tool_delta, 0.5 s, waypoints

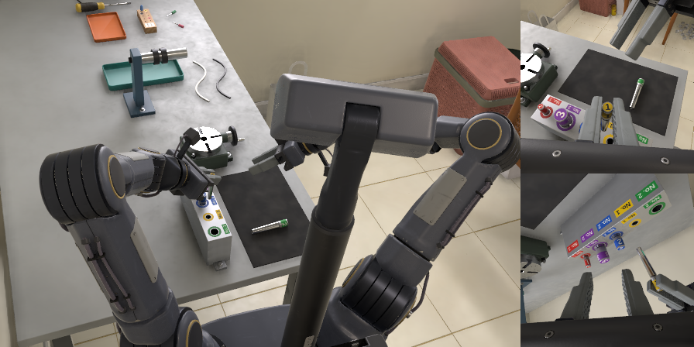R 78 916 954, -77 64 0, -20 -24 -95, 32. L -21 903 894, 55 61 57, 67 9 -74, 11. Camera 1120, 7 70 71, 100 -9 0

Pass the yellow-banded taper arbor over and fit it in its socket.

R544488500491510609500 L465507517498499489489
